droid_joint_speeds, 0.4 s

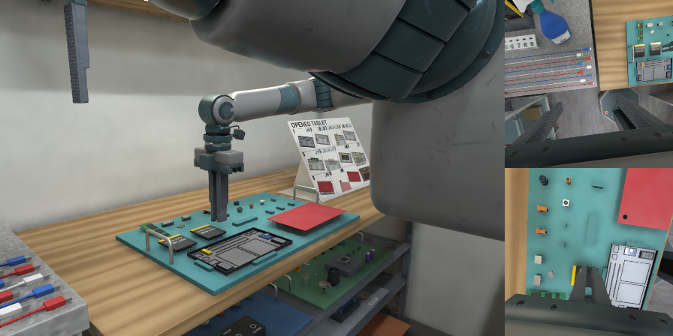R joints 83 25 -95 103 82 -84 -9, 570 -68 59, 1 0 -100, -100 3 -1, 12. L joints 123 67 -95 122 -66 104 -122, 439 367 350, 0 0 -100, 0 -100 0, 128. Torso joints 696. Base. Camera -35 497 345, 65 -74 -20, -75 -66 0

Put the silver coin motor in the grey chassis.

[-0.10, -0.45, -0.01, 0.12, -0.12, -0.07, 0.56, 0.92, 0.00, 0.00, 0.00, 0.00, 0.00, 0.00, 0.00, 0.00, 0.000, 0.000, 0.000, 0.000]
